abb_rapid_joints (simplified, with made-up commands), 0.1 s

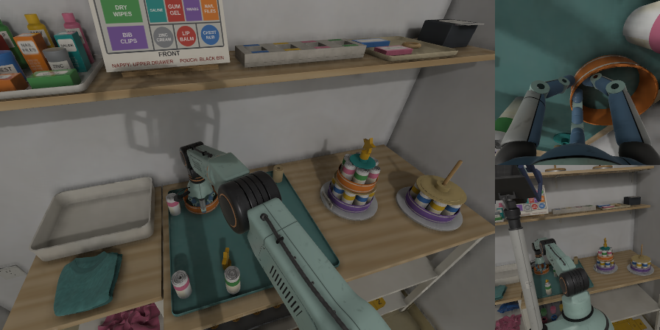R joints -9 66 39 -1 68 17, 672 115 40, 0 0 -100, 99 -12 0, 14, tips 0 -13 147, 13 8 147, -14 8 147. Torso joints 287. Base. Camera 52 178 730, 72 -29 -63, -37 -93 0
MoveAbsJ [-9.5,66.0,39.1,-1.4,67.8,16.7], v10, fine, tool0;
g_MoveTo 14.4;
Set_thumb [0.0,-13.2,147.0];
Set_index [13.5,8.1,146.9];
Set_middle [-14.5,8.3,146.7];
Set_torso [286.6];
Set_base [0.0,0.0,0.0];

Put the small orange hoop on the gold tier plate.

g_MoveTo 0.0;
Set_thumb [0.0,-7.2,147.0];
Set_index [8.5,5.0,146.9];
Set_middle [-9.4,5.4,146.7];
Set_base [0.0,-0.1,0.0];
